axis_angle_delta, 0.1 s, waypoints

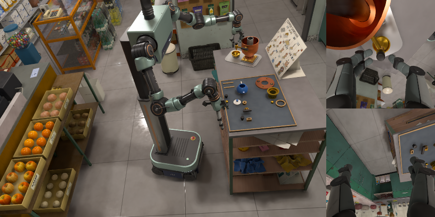R 521 -349 1143, 29 0 -96, 0 100 0, 126, tips 0 -75 146, 12 74 147, -12 74 147. L 498 600 1014, -1 2 -100, -78 -63 -1, 36, tips 0 27 146, 12 -26 147, -12 -26 147. Base. Camera 676 -1329 2268, -33 63 -70, 94 28 -19

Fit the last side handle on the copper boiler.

right position: 0.0 -0.1 0.0; rotation: 0.21 0.98 -0.06 0.1; thumb: 0.0 0.0 0.0; index: 0.0 0.0 0.0; middle: 0.0 0.0 0.0
left position: -1.5 -2.1 2.9; rotation: 0.03 0.52 -0.86 0.1; gripper: 7.1; thumb: 0.0 1.8 0.0; index: 0.0 -1.8 0.0; middle: 0.0 -1.7 0.0
base: 0.0 0.0 0.0
